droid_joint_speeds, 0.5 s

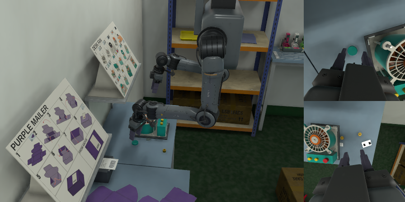R joints -20 -4 -2 126 -14 -94 -2, 350 -194 185, 21 6 -98, 27 -96 0, 36. L joints -7 0 -15 94 -5 -76 -6, 413 119 54, 19 -10 -98, -44 -90 1, 50. Torso joints 602. Base. Camera 101 1527 1134, 13 -85 -51, -99 -15 0

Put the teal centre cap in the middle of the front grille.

[0.00, 0.00, 0.00, 0.00, 0.00, 0.00, 0.00, 0.61, 0.03, 0.00, 0.01, -0.15, -0.01, 0.10, -0.01, 0.47, 0.000, 0.000, 0.000, 0.000]
